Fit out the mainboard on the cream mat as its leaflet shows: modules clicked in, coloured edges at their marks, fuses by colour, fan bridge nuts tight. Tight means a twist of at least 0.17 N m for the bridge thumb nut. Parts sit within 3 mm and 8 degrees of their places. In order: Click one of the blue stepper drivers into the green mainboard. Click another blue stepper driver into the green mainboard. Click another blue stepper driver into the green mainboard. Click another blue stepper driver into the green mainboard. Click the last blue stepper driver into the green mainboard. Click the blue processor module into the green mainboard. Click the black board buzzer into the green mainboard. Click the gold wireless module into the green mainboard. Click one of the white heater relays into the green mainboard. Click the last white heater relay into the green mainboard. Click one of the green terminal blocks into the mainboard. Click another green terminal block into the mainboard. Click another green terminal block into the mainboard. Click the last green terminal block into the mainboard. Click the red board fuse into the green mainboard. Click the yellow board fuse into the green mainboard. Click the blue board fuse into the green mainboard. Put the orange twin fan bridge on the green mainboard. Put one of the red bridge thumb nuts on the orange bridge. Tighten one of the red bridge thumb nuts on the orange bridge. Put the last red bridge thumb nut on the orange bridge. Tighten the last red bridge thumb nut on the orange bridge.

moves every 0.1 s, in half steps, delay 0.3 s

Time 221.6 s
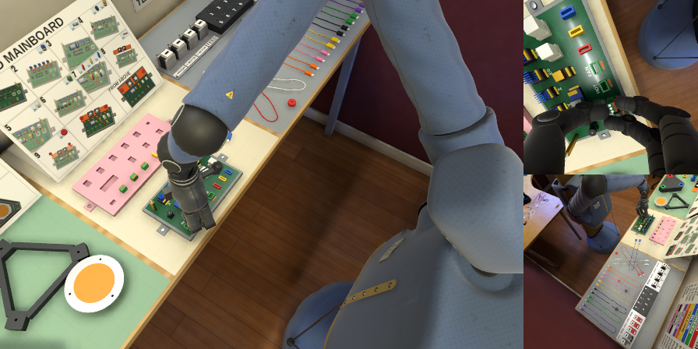C559 R465712351497600500551501414000t500487659i515514661m485500655e543577418

Ri500483492
R501514497500500500500t500514491i500485493
hold
hold
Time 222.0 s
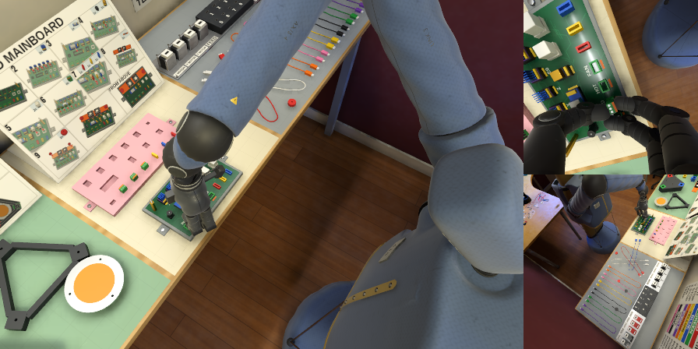C559 R465714351494600502551505414000t500489657i515513659m485500655e542577418

R501514497502500496500
R501516497506500491500
R500516496510500489500
R500516496508500490500
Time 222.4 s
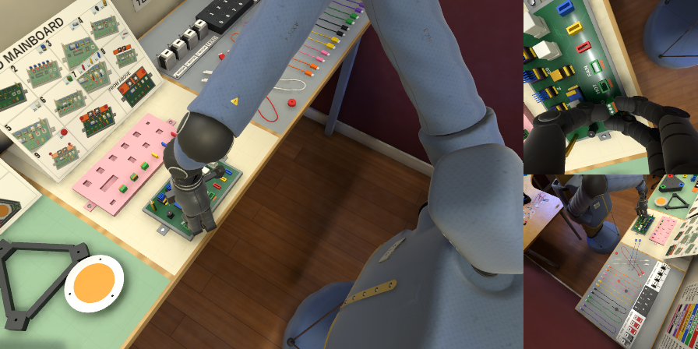C559 R465714351493600502551506414000t500489657i515513659m485500655e542577417

hold
R501516497501498497500
hold
hold
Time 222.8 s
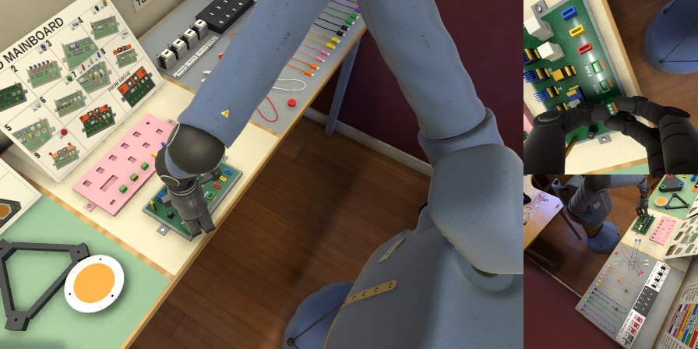C559 R465714351499600508551508414000t500489657i515513659m485500655e538576411

R501504497499500498500
R501496497t500511495i500488496m500497499e504498502
R502494499t500504498i500495499m500499500e505498504
Rt500499500i500500499m500501500e503500505
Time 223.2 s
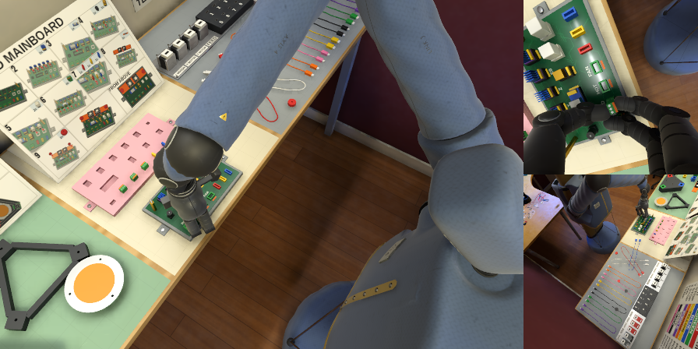C559 R465714351499600509551509414000t500489657i515513659m485500655e538575410

Rt500498499i500501499m500502499
Rt500497499i500503499m500503500
Rt500496499i500504499m500505500
Rt500493501i500507500m500513503
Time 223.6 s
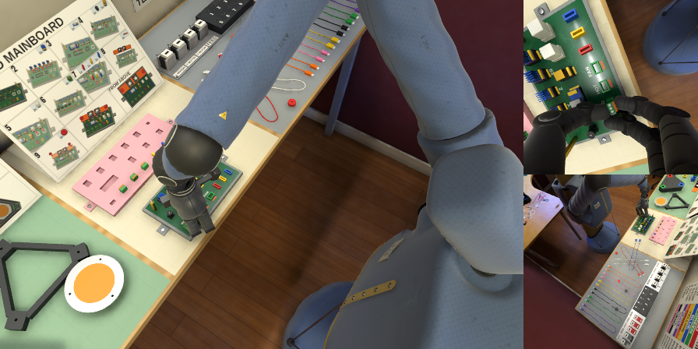C559 R465714351500600509551508414000t500488658i515514660m485501656e538575410

Rt500495501i500505501m500513504
Ri500501501m500511503
Ri500498500m500506502
R501498497500500500500
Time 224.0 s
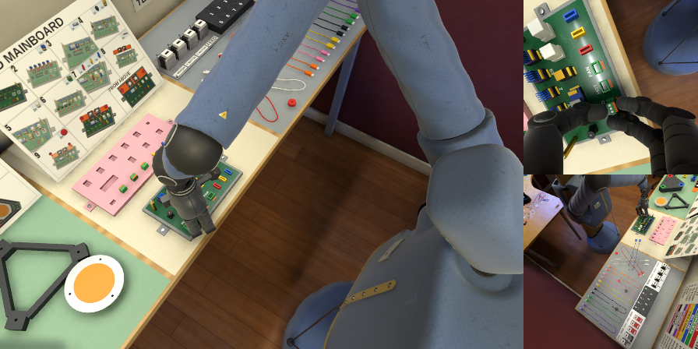C559 R465714351500600509551508414007t500483658i515519659m485507656e539575410

R501492497496498500500
R502486496491496501500i500499500
R503482498489496502500
R503484498489496502500
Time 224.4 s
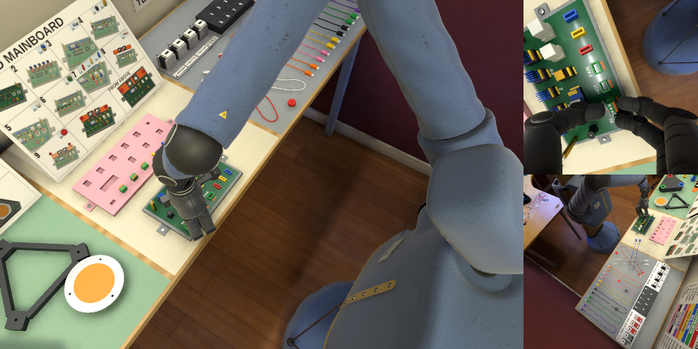C559 R465714351500600509551508414016t500480658i515519660m485518660e539575410

R501490497493498500500
hold
hold
R501498497
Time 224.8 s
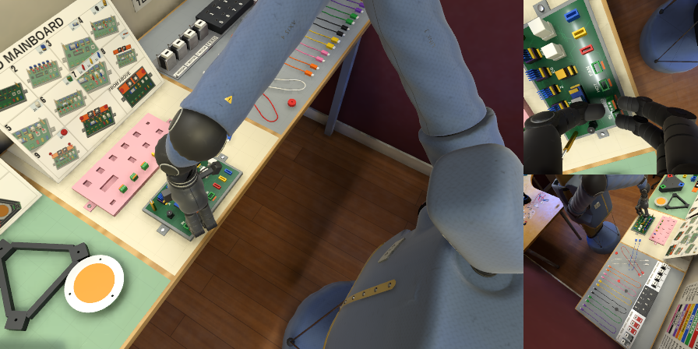C559 R466711351498600502553502415016t500480658i515519660m485518660e543576416

Rt500504500i500496500m500496500
Rt500505500i500495500
R501498497501500502500i500495500m500495500
Rt500504500i500495500m500495500
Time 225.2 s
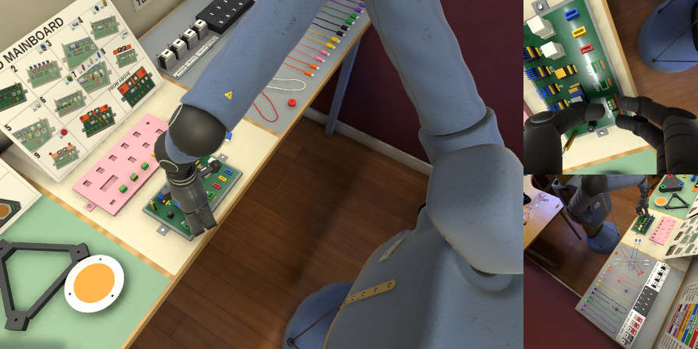C559 R466710351499600500553501415016t500480658i515519660m485518660e543576417

Rt500503500i500495500m500495500
R501502497t500499500i500501500m500495500
R499506498i500499499m500499500
R499508498t500504498i500496498m500498499
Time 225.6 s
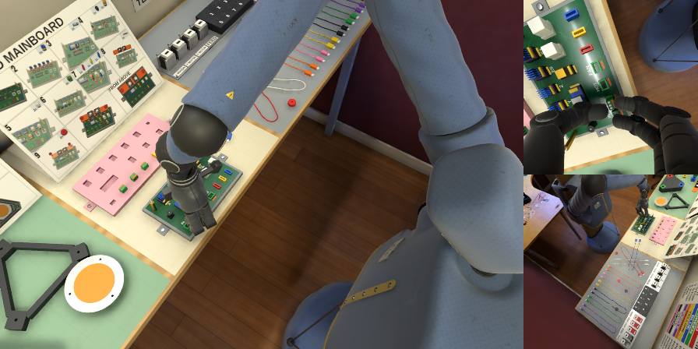C559 R466710351498600501553501415005t500485658i515513660m485513660e543576417

R499508498t500509495i500491496m500495497
R501510497t500510494i500490495m500494496
R501512497t500509496i500491496m500496498
R501512497t500509495i500489495m500498499
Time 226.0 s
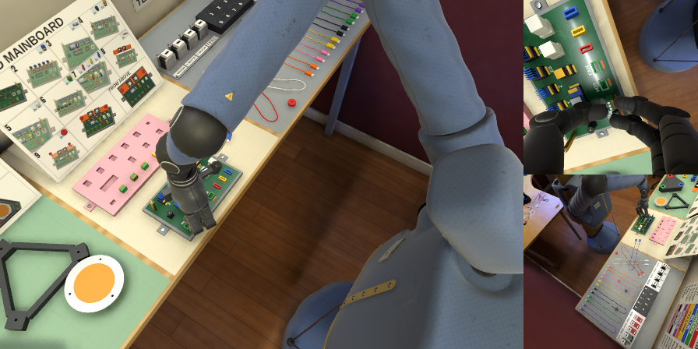C559 R465711351498600501553501415003t500485658i515513660m485509660e543577417

R501510497t500510494i500488494m500498499e496504500
R502508496t500510494
hold
hold
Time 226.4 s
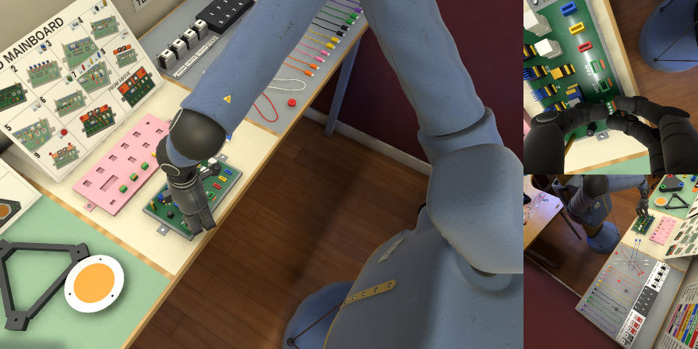C559 R465713351498600501553502415000t500487658i515513660m485504656e541578417

R502502496
R501498497t500508496i500491496
R501496497500500500500t500503499i500497499
Rt500499500i500501500m500501500
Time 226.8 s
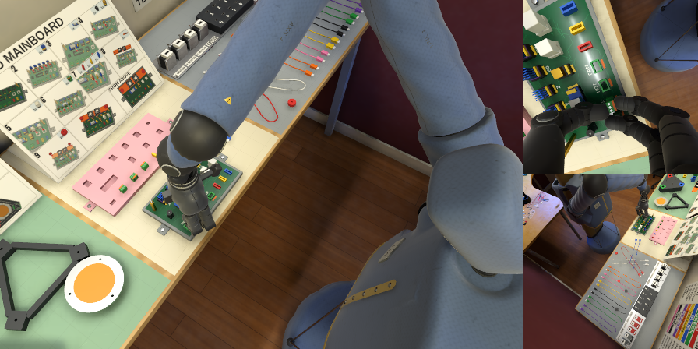C559 R465713351497600501553502415000t500487658i515513660m485502656e542577416

Rt500497499i500502500m500502500
Rt500496499i500503499m500504500
Rt500496499i500504499m500505500
Rt500495500i500506500m500511502
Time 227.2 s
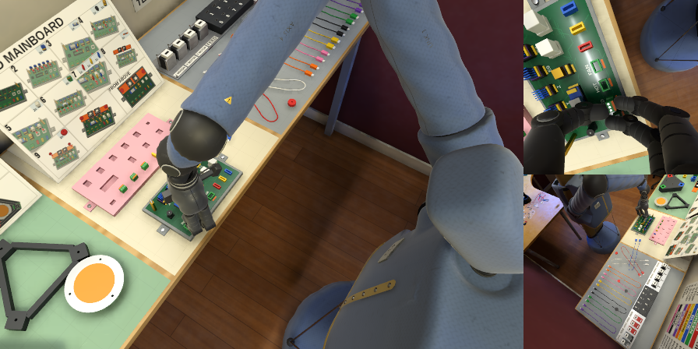C559 R465713351497600501553503415000t500486658i515513660m485503656e542577416

Rt500497501i500503501m500511504
Rm500509503
Ri500499500m500505502
hold
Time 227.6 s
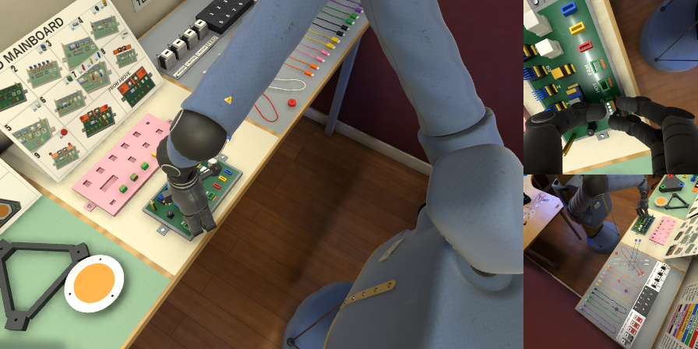C559 R465713351498600501553502415009t500481657i515518660m485509656e542577416

R501492497
R501484497
R501476497
R501474497
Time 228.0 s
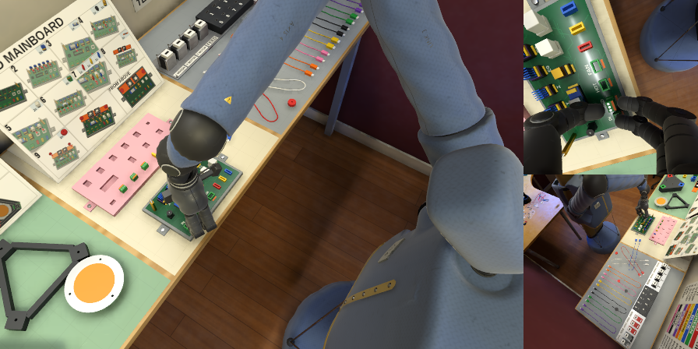C559 R465713351498600501553502415016t500480658i515519660m485517659e542577416

R499480498
R499488498
hold
R502496499
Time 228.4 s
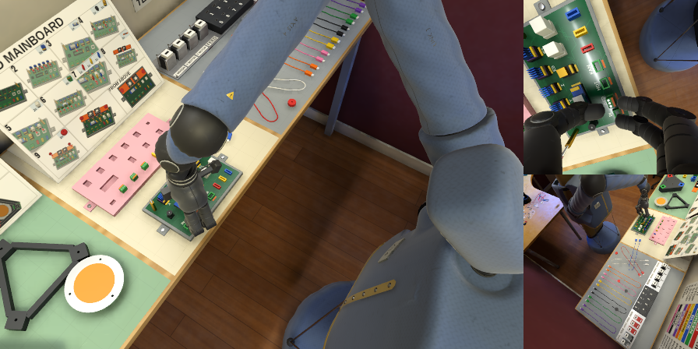C559 R465709351498600501553502415016t500480658i515519660m485518660e544575416

hold
hold
R507498493499500498500
R514496489
